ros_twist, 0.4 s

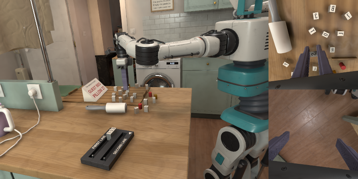R 374 -343 174, 0 0 -100, 0 100 0, 128. L 382 520 102, 1 0 -100, 80 -60 1, 19. Base. Camera -518 904 433, 85 -41 -34, -46 -89 -8

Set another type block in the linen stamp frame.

right_twist: {linear: {x: 0.000, y: 0.000, z: 0.000}, angular: {x: 0.00, y: 0.00, z: 0.00}}
right_gripper: {position: 0.128}
left_twist: {linear: {x: -0.224, y: 0.171, z: -0.001}, angular: {x: 0.00, y: 0.00, z: 0.99}}
left_gripper: {position: 0.000}
cmd_vel: {linear: {x: 0.000, y: 0.000}, angular: {z: 0.000}}
